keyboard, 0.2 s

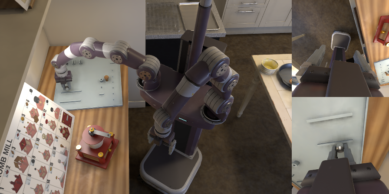R -499 1243 1070, -1 100 0, -99 -1 -15, 25. L 71 1038 549, 0 100 0, -84 0 54, 94. Base. Camera 1292, 0 78 62, 100 0 0

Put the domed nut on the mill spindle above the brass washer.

R> d21 r20 s35 q7 x5
